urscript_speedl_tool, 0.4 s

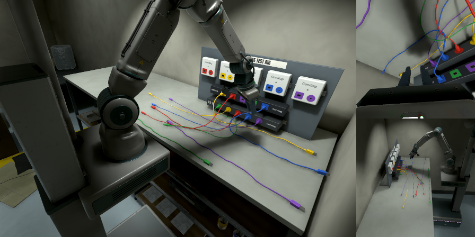R 339 378 727, 41 91 5, -13 1 99, 26. Base. Camera 551, 1 51 86, 100 -2 0

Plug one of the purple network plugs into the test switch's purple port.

speedl(in_tool([0.008, -0.275, 0.053, 0.32, -0.01, 0.70]), a=5)
rq_move(195)
set_base([0.000, 0.000, 0.000])
